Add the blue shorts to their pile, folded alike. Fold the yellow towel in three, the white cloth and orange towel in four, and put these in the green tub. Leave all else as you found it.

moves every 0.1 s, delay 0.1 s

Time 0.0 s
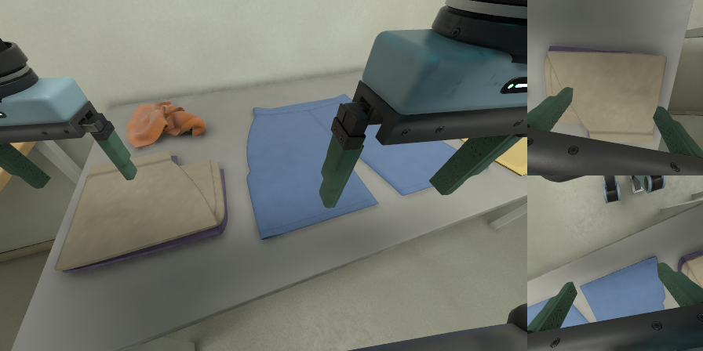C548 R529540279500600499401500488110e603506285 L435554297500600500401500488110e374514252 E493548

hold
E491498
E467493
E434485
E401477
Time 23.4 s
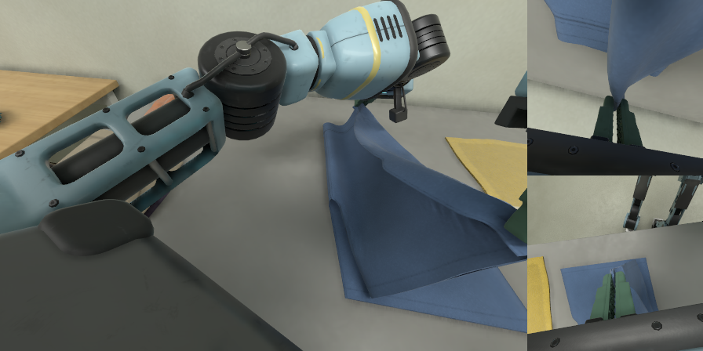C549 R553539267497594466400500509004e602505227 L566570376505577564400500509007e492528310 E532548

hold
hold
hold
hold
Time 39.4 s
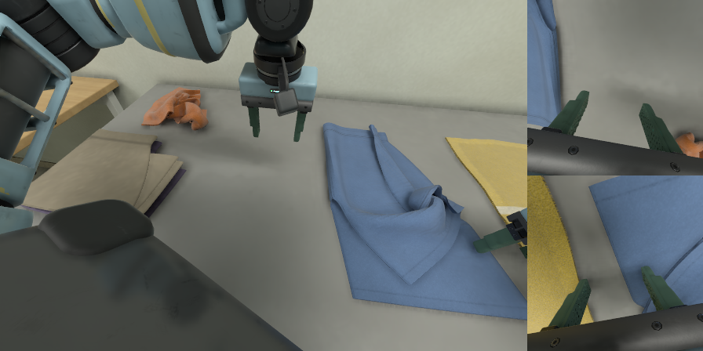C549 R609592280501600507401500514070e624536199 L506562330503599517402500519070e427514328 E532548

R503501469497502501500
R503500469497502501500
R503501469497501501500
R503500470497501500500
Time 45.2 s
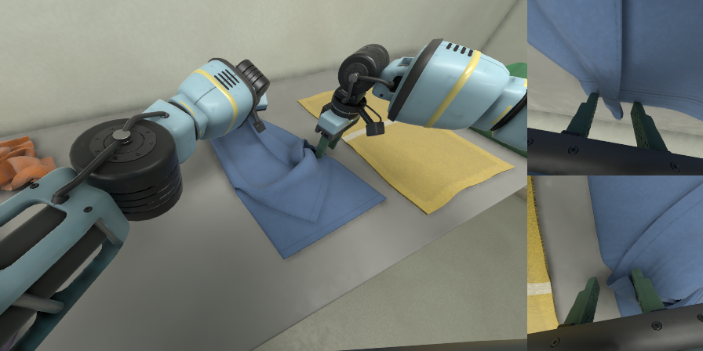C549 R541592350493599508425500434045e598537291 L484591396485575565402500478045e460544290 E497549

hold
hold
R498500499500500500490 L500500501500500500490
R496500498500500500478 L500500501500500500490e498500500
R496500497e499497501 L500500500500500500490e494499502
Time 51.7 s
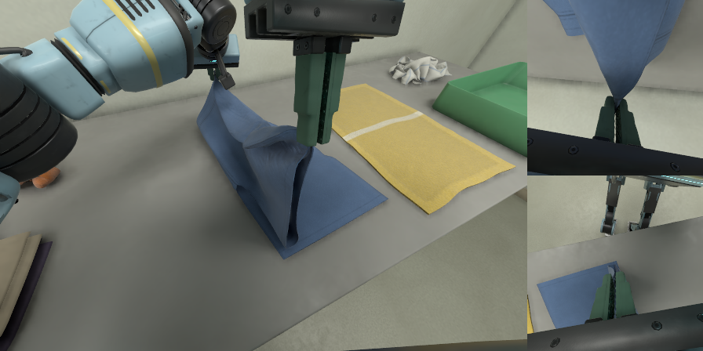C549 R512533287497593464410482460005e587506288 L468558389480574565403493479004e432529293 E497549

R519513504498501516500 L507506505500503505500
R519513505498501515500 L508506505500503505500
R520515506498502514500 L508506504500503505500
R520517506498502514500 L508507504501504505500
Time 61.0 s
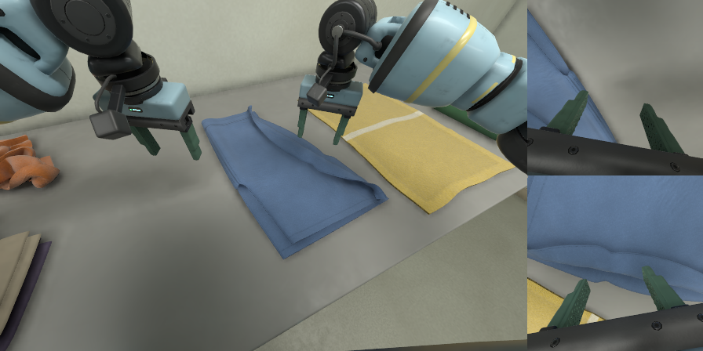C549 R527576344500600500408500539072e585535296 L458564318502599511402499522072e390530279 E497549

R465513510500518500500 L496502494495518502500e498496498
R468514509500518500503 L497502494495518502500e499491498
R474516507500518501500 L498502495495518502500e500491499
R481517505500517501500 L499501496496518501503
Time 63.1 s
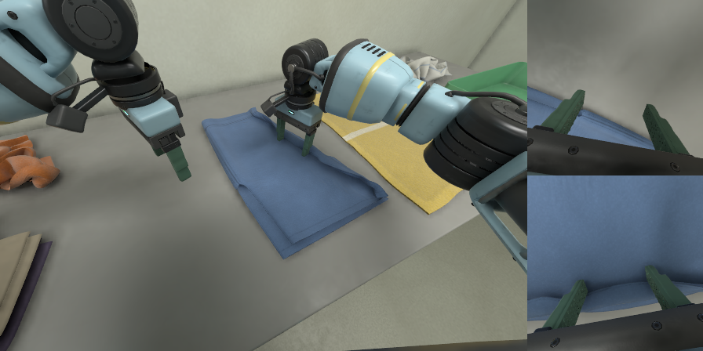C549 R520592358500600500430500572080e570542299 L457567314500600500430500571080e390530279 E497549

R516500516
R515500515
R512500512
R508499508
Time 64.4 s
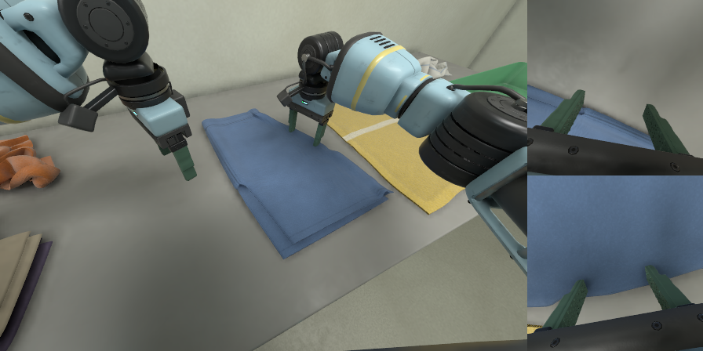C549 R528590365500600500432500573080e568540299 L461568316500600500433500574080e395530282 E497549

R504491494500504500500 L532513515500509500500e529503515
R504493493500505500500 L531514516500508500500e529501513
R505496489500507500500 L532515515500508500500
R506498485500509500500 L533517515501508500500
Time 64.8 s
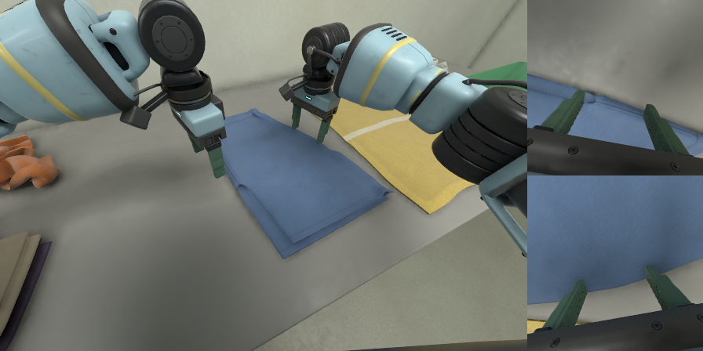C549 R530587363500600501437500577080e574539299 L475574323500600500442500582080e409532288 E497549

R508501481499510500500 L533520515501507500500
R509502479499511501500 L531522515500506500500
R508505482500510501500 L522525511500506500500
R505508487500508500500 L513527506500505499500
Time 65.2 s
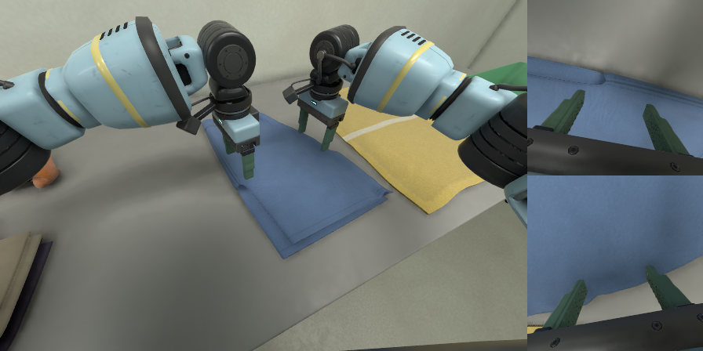C549 R533587354500600500449500586080e585541296 L489583329499600499451500587080e421537292 E497549

R501512494499505500500 L505524503501503499500
R500514498 L501520501
R500510500500500500500 L500511500
hold
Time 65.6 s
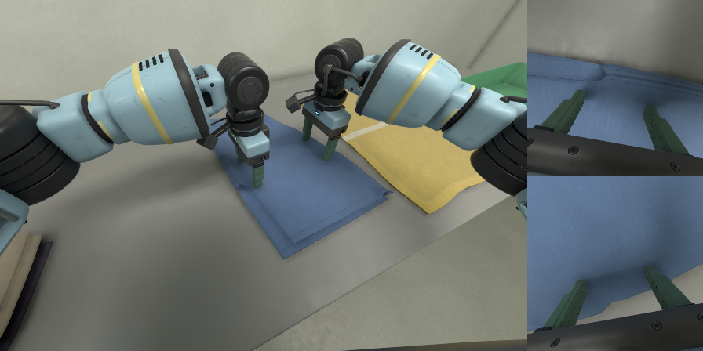C549 R534592352500600500455500589080e587543296 L491592330500600500455500589080e422542292 E497549

L500499500500500500500
hold
hold
R500501500 L500501500
R500503500 L500503500
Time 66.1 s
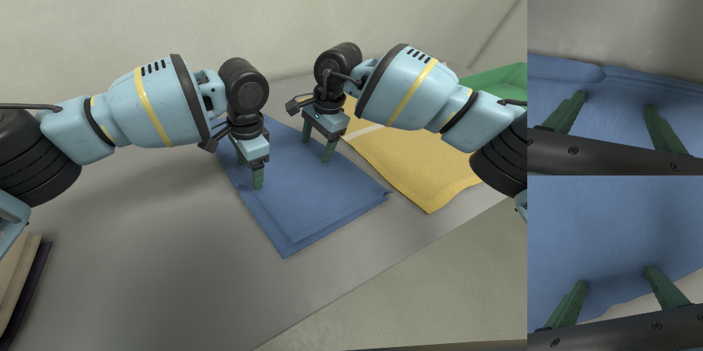C549 R534593352500600500455500589080e587543296 L491593330500600500455500589080e422542292 E497549

R500504500 L500504500
R500504500 L500504500
hold
hold
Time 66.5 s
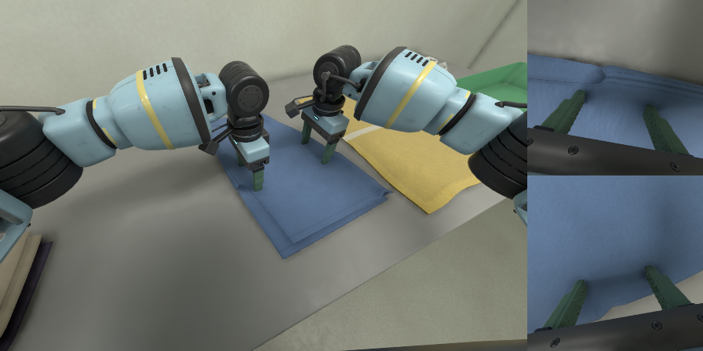C549 R534594352500600500455500589080e587544296 L491594330500600500455500589080e422542293 E497549

hold
R500502500 L500501500e499497500
R500503500500500500492 L500502500500500500491
hold
hold
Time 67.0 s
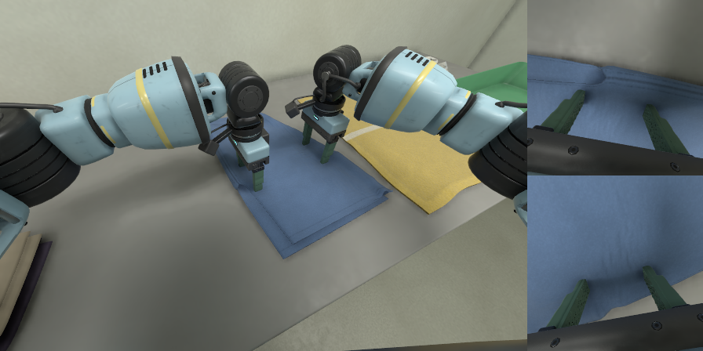C549 R534594352500600500455500589072e587544296 L491594330500600500455500589080e422541293 E497549

hold
hold
hold
hold
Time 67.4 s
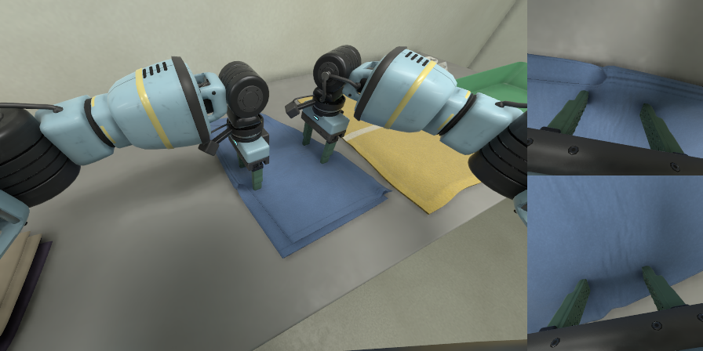C549 R534594352500600500455500589072e587544296 L491594330500600500455500589071e422541293 E497549

hold
R500502501500500500490 L500502501499500500490
L500501501499500500490
L500501500500500500500
hold
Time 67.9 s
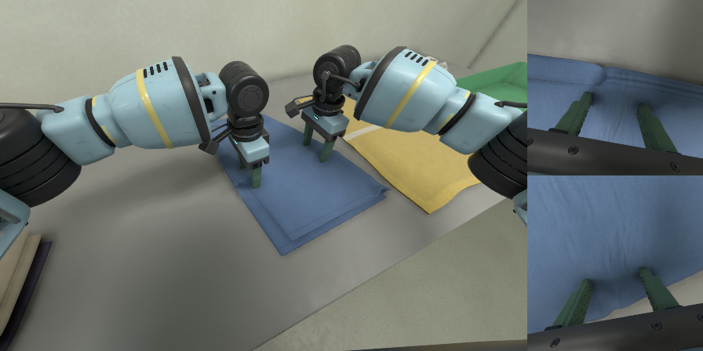C549 R534594352500600500454500589062e586544296 L491594330500600500455500589062e422541293 E497549

hold
hold
R500502500500500500490 L500501500500500500492
R500502500500500500490
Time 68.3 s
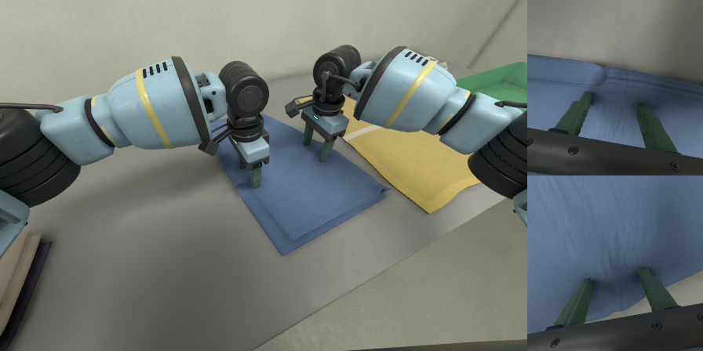C549 R534594352500600500454500589055e586544296 L491594330500600500455500589062e422541293 E497549

hold
hold
R500502500500500500492 L500502500499500500490
hold
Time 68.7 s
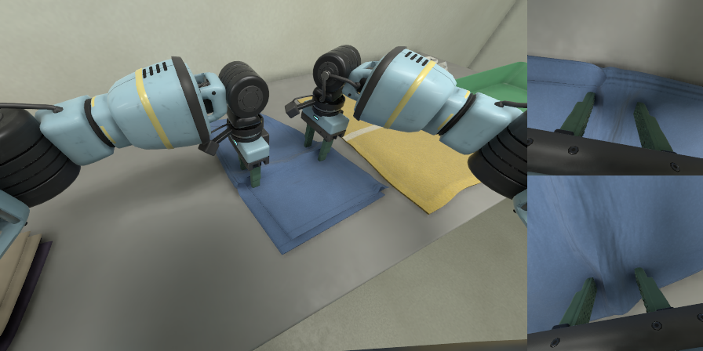C549 R534594352500600500454500589053e586544296 L491594330500600500455500589044e422541293 E497549

R501502501500500500492 L500501500
hold
R500502500500500500490 L500501500500500500490
R500502500 L500502500500500500490
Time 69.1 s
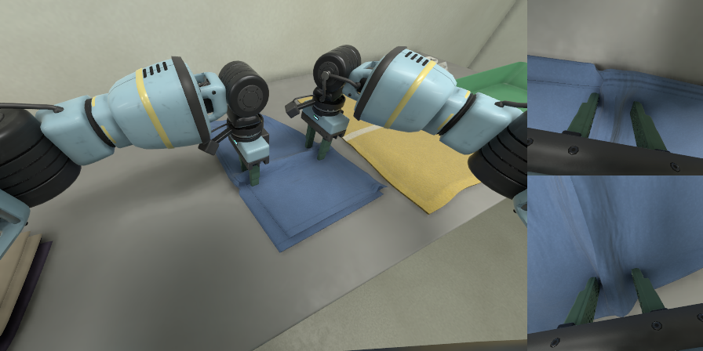C549 R534594352500600500454500589035e586544296 L491594330500600500455500589034e422541293 E497549

hold
hold
R500502500500501500490 L500501501500500500492
R500502500500501500490
R501502501500500500500
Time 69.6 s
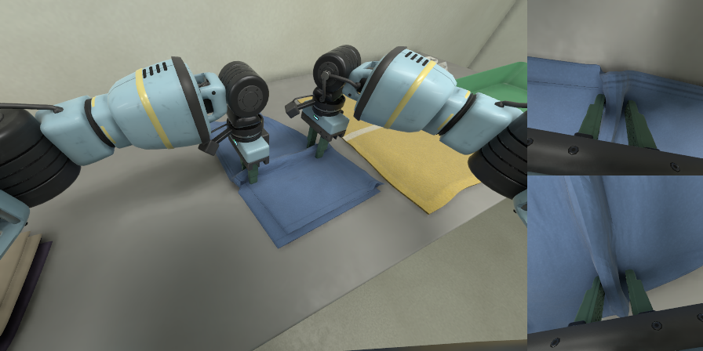C549 R534594352500600500455500589026e587544296 L491594330500600500455500589027e422541293 E497549

L500502500
R500502500500500500492 L500502500500500500490
hold
hold
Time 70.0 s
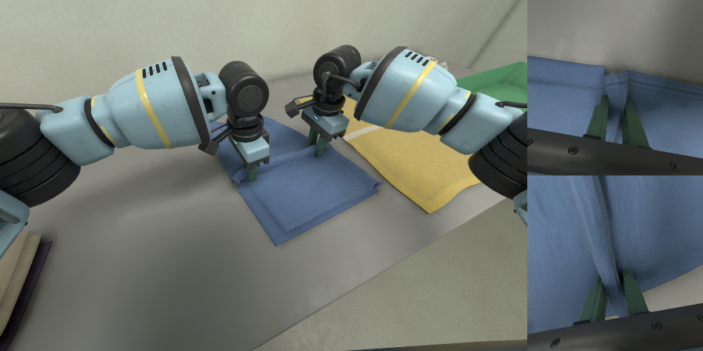C549 R534594352500600500455500589019e587544296 L491594330500600500455500589018e422541293 E497549

hold
R501502501500500500491 L500502500500500500491
R501502501500500500491 L500502500500500500491
R500503500500500500493 L499502500499500500494
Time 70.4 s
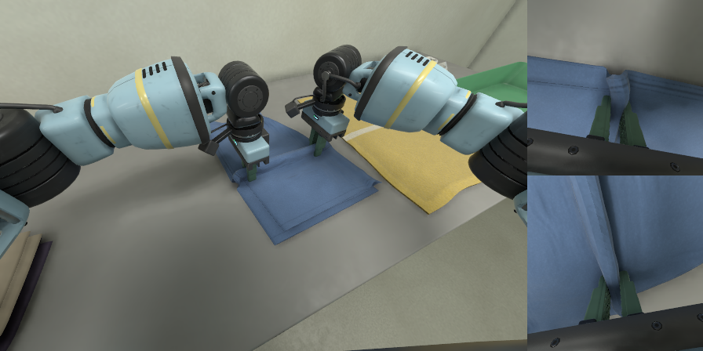C549 R534593352500600500455500589012e587544296 L491594330500600501455500589013e422541293 E497549

R500503500500500500493 L499502500499500500494
R500503501500500500494 L500502501500500500494
R500503500500500500494
R500503500499500500494
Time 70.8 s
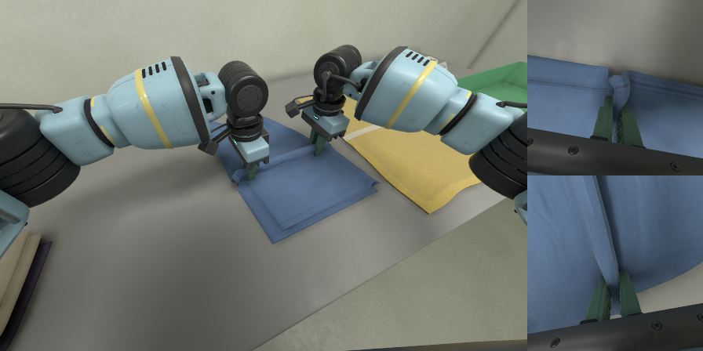C549 R534594352500600501455499589012e587544296 L491594330500600500455500589008e422541293 E497549

hold
hold
hold
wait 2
R500494500 L500493500
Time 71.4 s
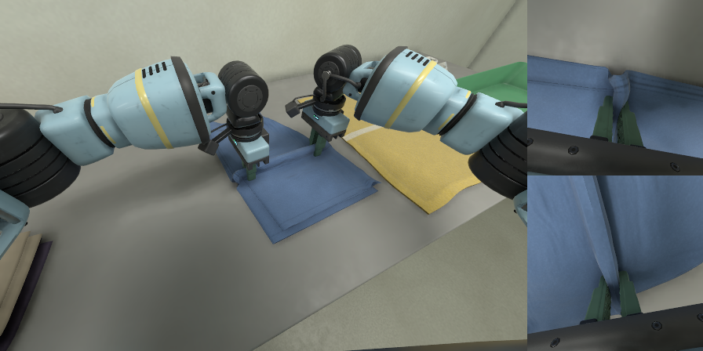C549 R534594352499600500455500589012e587544296 L491594330500600500455500589008e422541293 E497549

R500484500 L500483500
R500473500 L500472500
R500466500 L500466500
R500462500 L500461500e503477499
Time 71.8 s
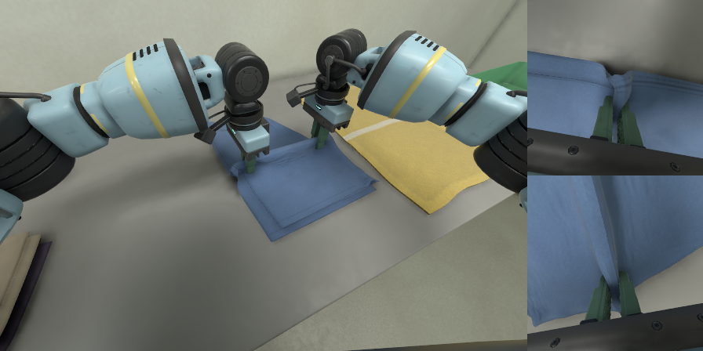C549 R534581352499600500455500589012e586539296 L491581330500600500454500589008e422536292 E497549

R500462500 L500462499
R500461500 L500461499
R501464500500500499500 L500464499
R501471500 L500470500
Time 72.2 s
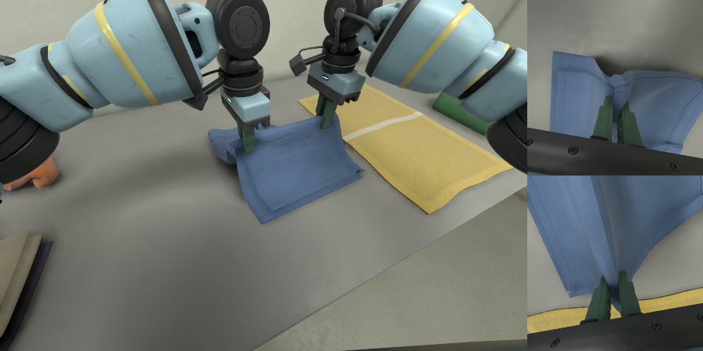C549 R534568352500600500455500589012e584531296 L491567330500600500454500589008e424528292 E497549

R500480500e498483498 L500480500
R500490500 L500490500
R500496500
hold
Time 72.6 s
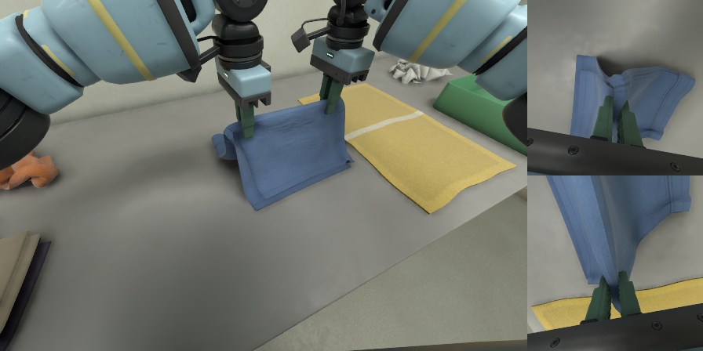C549 R534561352500600500455500589012e583526295 L491561329500600500454500589008e425525291 E497549

hold
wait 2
R500492500501501500500 L499492500500502500500e500490498
R500482499502502501500e501487497 L499482501501503501500e501482496
R498473498503504501500e500479495 L497472501503504501500e502475495
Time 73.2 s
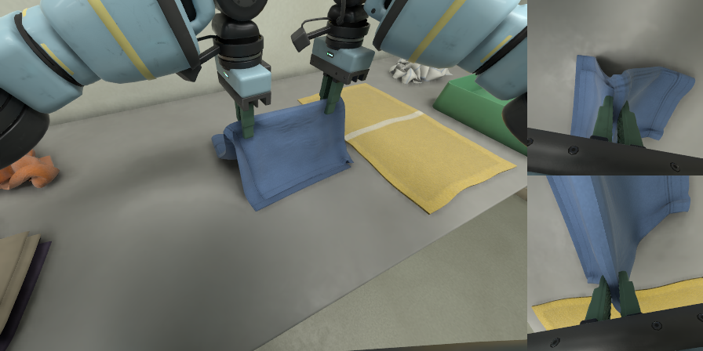C549 R534559352500600500456500590012e583524295 L491559330500600500456500590008e425521290 E497549

R497469497503505501500e498479495 L495469501503505501500e499476493
R494467497503505501500 L493467502503505500500
R493468496503505501500 L491469503503505501500
R492471495503505501500 L490470503503505501500e498477491
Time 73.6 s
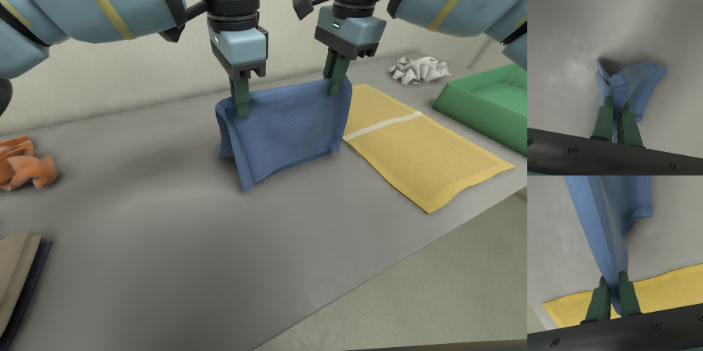C549 R532545351498600506463494593012e581516293 L488545331499600506463494593008e425513288 E497549

R492472494503505501500 L489471504504505501500e496476490
R491474493504506501500 L488473504504506501500e495482491
R490475493505508501500 L486475505505507501500
R488477492506509501500 L483477506506509502500
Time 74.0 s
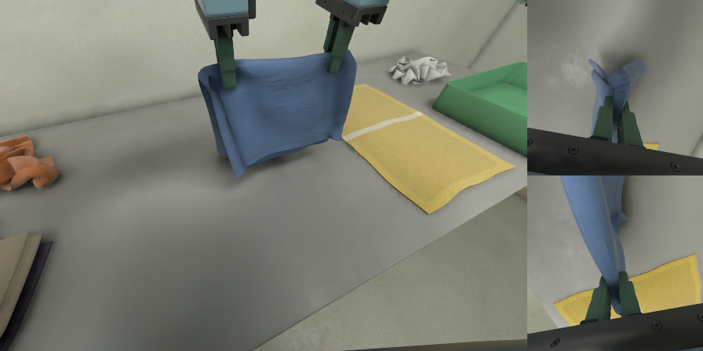C549 R528534348498599512472488595012e579510292 L482534333498599512472488595008e423505284 E497549

R485478491507510502500 L481478507507511502500
R482479489507511502500 L477479509507512502500
R482481488506511502500 L476481509507511502500
R484485490505509502500 L479486508506509502500
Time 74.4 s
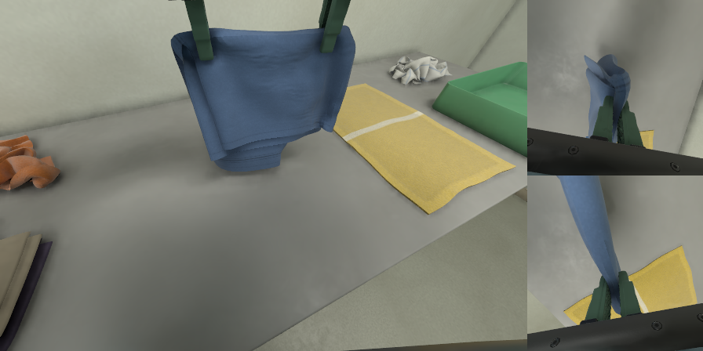C549 R522526344498598521486479597012e577504290 L474526336498598520486479597008e417502282 E497549

R489491492504506501500 L485491506505506501500
R495496496502503501500 L493496503
hold
R500500500500500500500 L500499500
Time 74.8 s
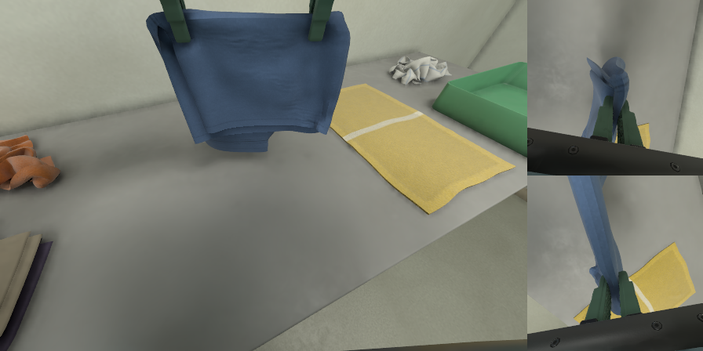C549 R518522341498597526494474596012e577503289 L469522338499597526493474596008e414502281 E497549

hold
hold
hold
hold
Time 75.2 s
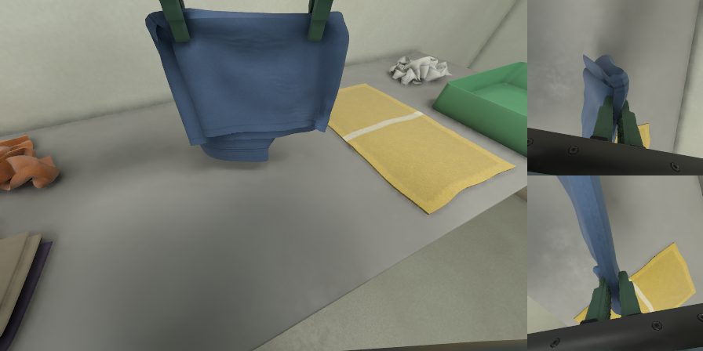C549 R518522341498597526493474596012e577503289 L469522338498597526493474596008e414502281 E497549

L500500500
B499501501
B498504502
B497507504
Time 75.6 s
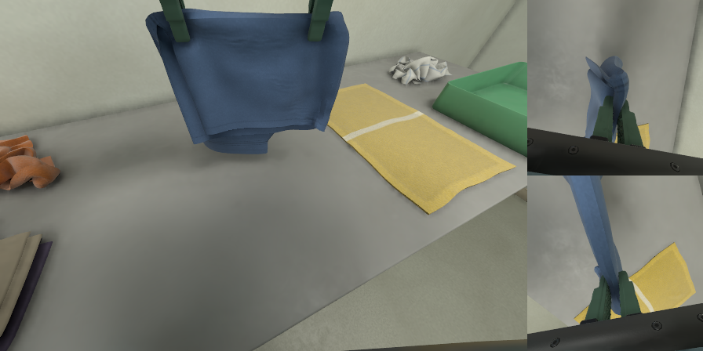C549 R518523341498597526493474596012e576503289 L469522338498597526493474596008e413502280 E497549

L499499499500501500500 B495511506
B493515509
B491518511
B489521513
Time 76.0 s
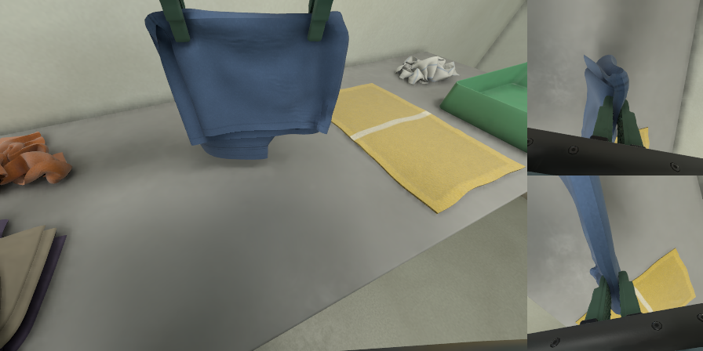C549 R518523341498597526493474596012e575503289 L469522338498597526494474596008e413502280 E497549

B488524514
B487526516
L499500500 B485529517
B484531519
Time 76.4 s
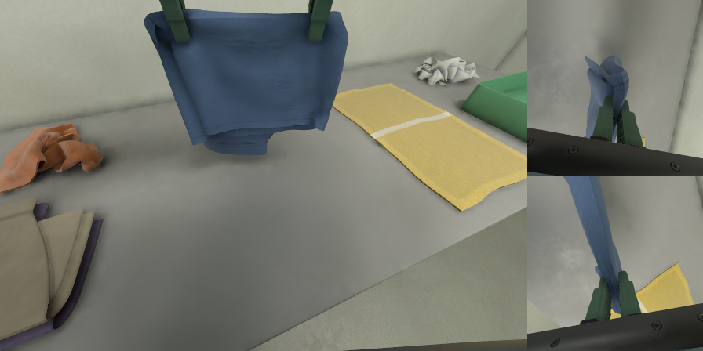C549 R518523341498597526493474596012e574503288 L469522338498597526494474596008e412502279 E497549

R500499499 B483533520
B482535522
B481537522
B480538523
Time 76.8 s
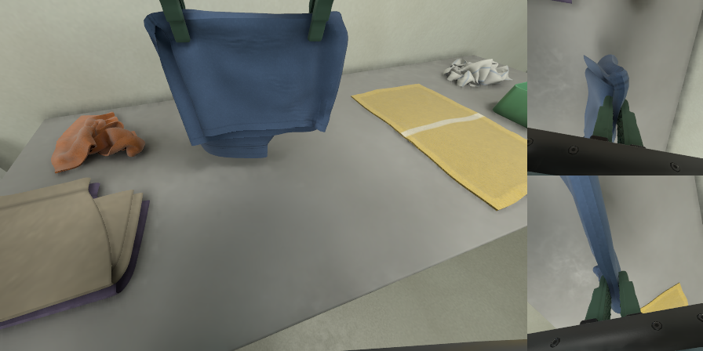C549 R518523341498597526493474596012e574503288 L469522338498597526494474596008e411502279 E497549

B480538523
B480539523
B480539523
B480539524
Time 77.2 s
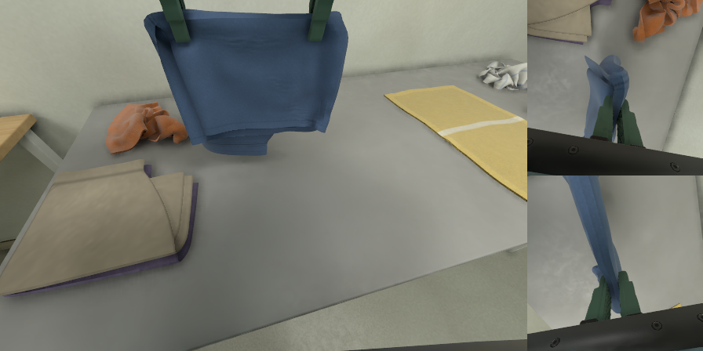C549 R518522341498597526493474596012e574503289 L469522338498597526494474596008e411502279 E497549

B480538524
B481537523
B482536522
B482534521
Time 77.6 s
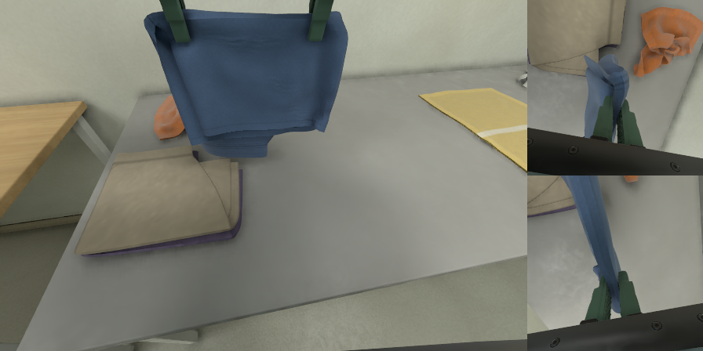C549 R518522341498597526493474596012e577503289 L469522338499597526494474596008e414502281 E497549

B483533519
B484531518
B486528517
B487525516
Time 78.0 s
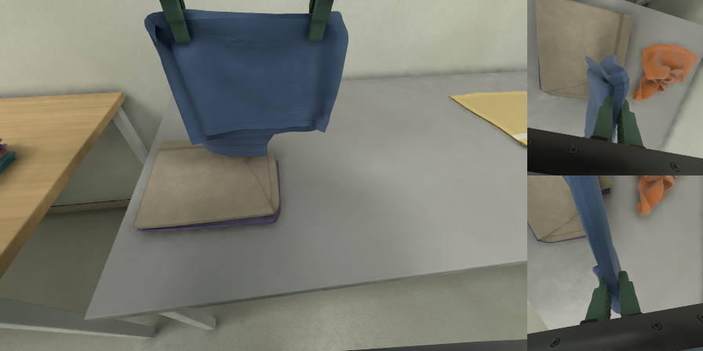C549 R518522341498597526493474596012e575503289 L469522338499597526494474596008e412502279 E497549

B489522514
B490520512
B492517510
B494513507
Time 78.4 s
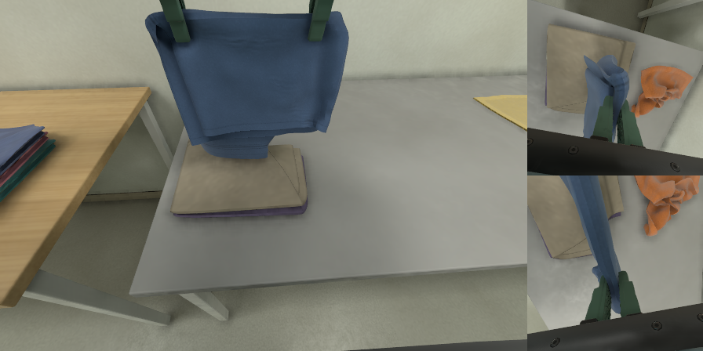C549 R518522341498597526493474596012e576503289 L469522338499597526494474596008e413502280 E497549

B495509505
B497506503
hold
hold
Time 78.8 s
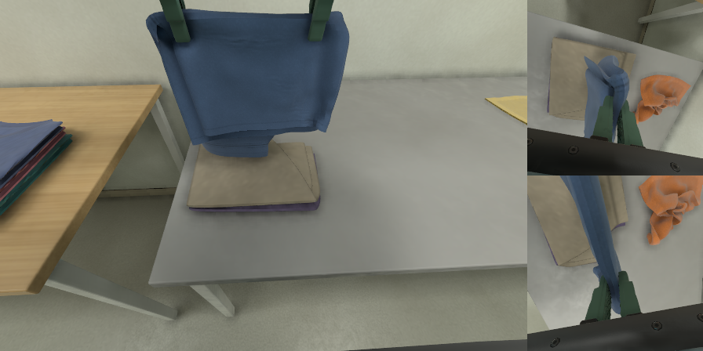C549 R518522342498597526493474596012e577503289 L469522338499597526494474596008e414502281 E497549

hold
hold
hold
hold
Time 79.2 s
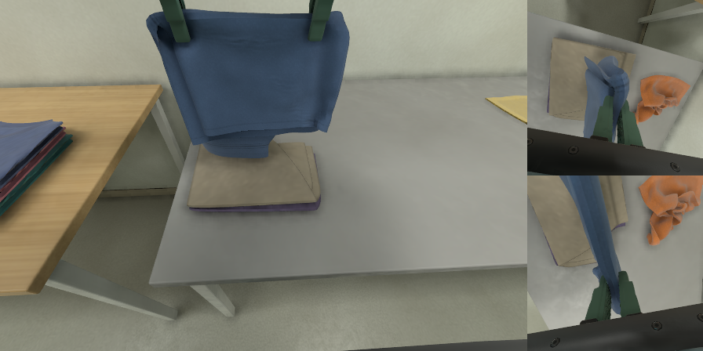C549 R518522341498597526493474596012e577503289 L469522338498597526494474596008e414502281 E497549

hold
hold
hold
hold
hold
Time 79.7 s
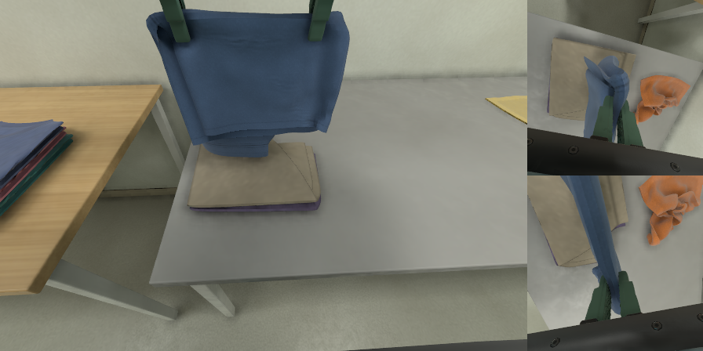C549 R518522341498597526493474596012e577503289 L469522338498597526494474596008e414502281 E497549

hold
hold
hold
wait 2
R500499507501500500500 L500499507501500500500
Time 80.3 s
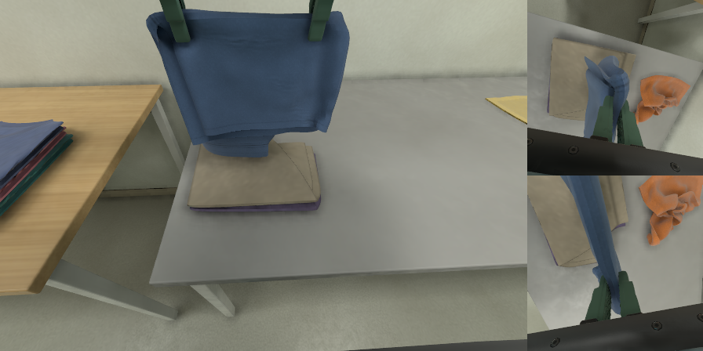C549 R518522341498597526493474596012e577503289 L469522338498597526494474596008e414502281 E497549

R500498516503500500500 L500498516503500500500
R499498524504500500500 L500498524504500500500
R499498529505500500500 L499498529505500501500
R499499532506500500500 L499499531506500501500
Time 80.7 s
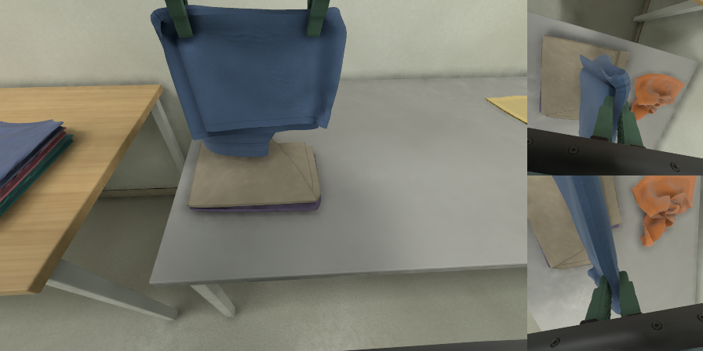C549 R518522349498596529493471595012e572503290 L469522346498596530494470595008e419502282 E497549

R499499532506500501500 L500499531506500500500
R499499531506500501500 L499499532506499500500
R499499531506500500500 L499499532506499500500
R499499531507500500500 L499499531506500500500
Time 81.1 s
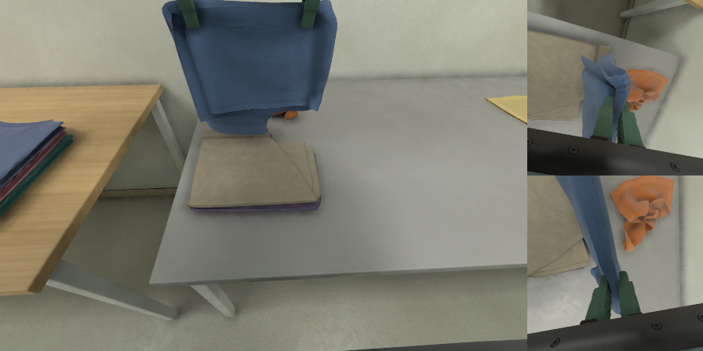C549 R517522363497593537494463593012e565504291 L469522359497593537494463593008e427503284 E497549

R498500532507500500500 L499500532507500501500
R498504533507501500500 L499504533508500501500
R498508532507501501500 L498508532508500500500
R499513519507500501500 L498513520507500500500e498505504
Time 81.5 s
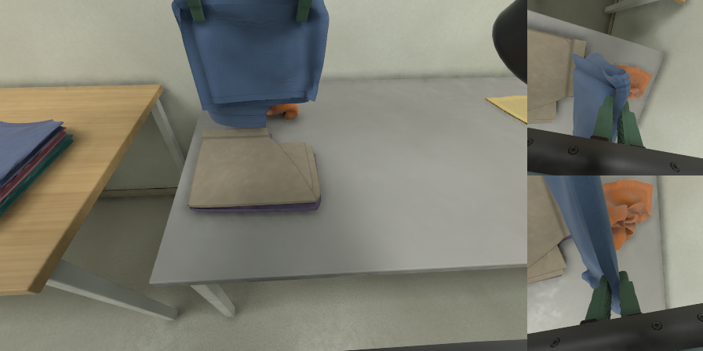C549 R517523377497589546494454589012e554506292 L468523373497589546494454589008e437506286 E497549

R500517503506500500500 L500516503506500501500
R502520489505500500500 L501520488505500501500
R501523481503500501500 L501523480504500500500
R501524477503500501500 L500524477503499500500
